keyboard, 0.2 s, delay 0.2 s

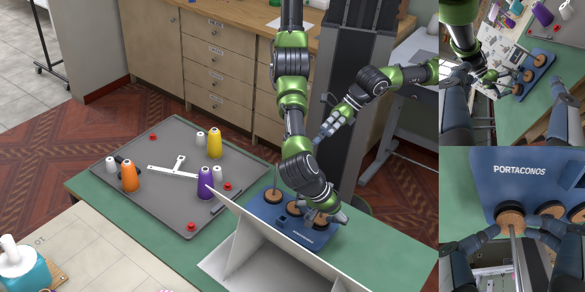R 277 921 816, 12 93 35, -86 -8 51, 34, tips 0 -25 129, 12 26 130, -12 26 131. L 283 789 993, -68 28 -68, -14 86 50, 126, tips 0 75 145, 12 -74 147, -12 -74 147. Base. Camera 1787, 0 63 77, 100 0 0

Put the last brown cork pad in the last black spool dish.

R> x16
